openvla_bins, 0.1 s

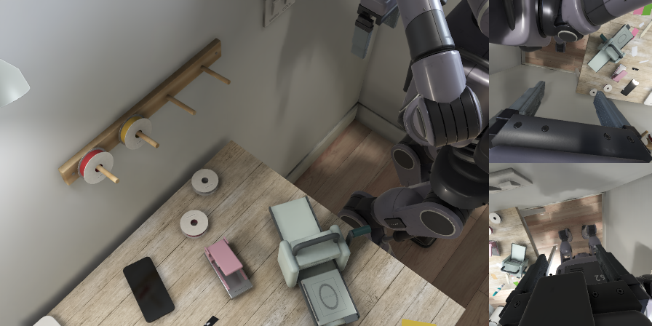R 291 -439 1289, -1 53 85, 65 -64 40, 94. L 248 -244 1099, -1 53 85, -65 64 -40, 94. Camera 2071, 1 -53 -85

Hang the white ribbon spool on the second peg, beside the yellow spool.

128 132 134 128 128 128 255 128 132 134 128 128 128 255
